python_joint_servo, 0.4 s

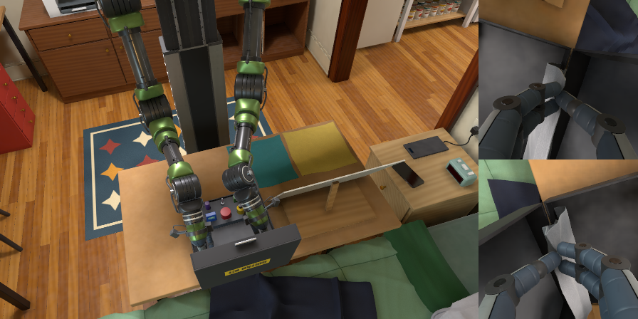R joints -6 23 72 -9 -43 -156, 731 -149 131, 20 13 -97, -97 19 -17, 0, tips 0 -6 143, 12 7 145, -12 7 145. L joints -23 33 55 -40 -52 -132, 732 34 132, 16 14 -98, 97 19 18, 0, tips 0 6 146, 12 -5 147, -12 -5 148. Torso joints 744. Base. Camera 1245 -159 1198, -61 15 -77, 29 96 -4
right.servo_j([-0.107, 0.395, 1.254, -0.157, -0.757, -2.723])
right.gripper.move(0.000)
right.move_thumb(0.000, -0.006, 0.143)
right.move_index(0.012, 0.007, 0.145)
right.move_middle(-0.012, 0.007, 0.145)
left.servo_j([-0.409, 0.584, 0.956, -0.697, -0.906, -2.307])
left.gripper.move(0.000)
left.move_thumb(0.000, 0.006, 0.146)
left.move_index(0.012, -0.005, 0.147)
left.move_middle(-0.012, -0.005, 0.148)
torso.move(0.744)
base.move(0.000, 0.000, 0.000)

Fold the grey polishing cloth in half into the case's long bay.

right.servo_j([-0.109, 0.344, 1.258, -0.152, -0.757, -2.720])
right.move_thumb(0.000, -0.002, 0.141)
right.move_index(0.012, 0.003, 0.143)
right.move_middle(-0.012, 0.003, 0.144)
left.servo_j([-0.419, 0.543, 0.956, -0.672, -0.918, -2.305])
left.move_thumb(0.000, -0.008, 0.140)
left.move_index(0.012, 0.004, 0.143)
left.move_middle(-0.012, 0.005, 0.143)
